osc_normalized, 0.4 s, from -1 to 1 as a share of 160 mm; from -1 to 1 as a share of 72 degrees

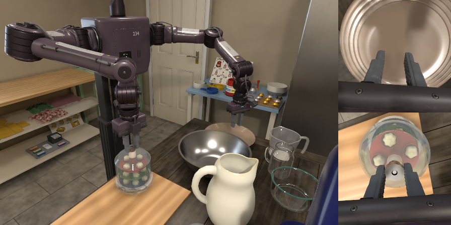R 455 -241 168, 0 0 -100, 4 100 0, 28. L 557 326 89, 0 0 -100, -34 -94 0, 30. Base. Camera 1023 -602 618, -65 63 -43, 70 72 0

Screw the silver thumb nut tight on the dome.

[0.000, -0.004, 0.000, 0.000, 0.000, -0.078, 0.22, -0.002, 0.000, 0.001, 0.000, 0.000, 0.000, 0.46, 0.000, 0.000, 0.000]
